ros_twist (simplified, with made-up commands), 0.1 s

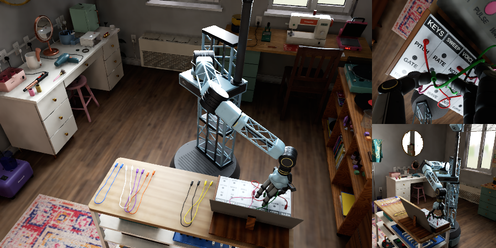R 199 812 88, 7 2 -100, 96 -28 6, 5, tips 0 -16 157, 30 94 176, 0 12 160, -30 97 176. Base. Camera 1189 1318 1410, -46 -62 -63, -80 60 0

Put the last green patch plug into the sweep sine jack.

twist: {linear: {x: -0.012, y: -0.016, z: -0.032}, angular: {x: -0.01, y: -0.07, z: 0.00}}
gripper: {position: 0.000}
thumb: {thumb_x: 0.000, thumb_y: 0.000, thumb_z: 0.000}
index: {index_x: 0.000, index_y: 0.000, index_z: 0.000}
middle: {middle_x: 0.000, middle_y: 0.000, middle_z: 0.000}
ring: {ring_x: 0.000, ring_y: 0.000, ring_z: 0.000}
cmd_vel: {linear: {x: 0.000, y: 0.000}, angular: {z: 0.00}}
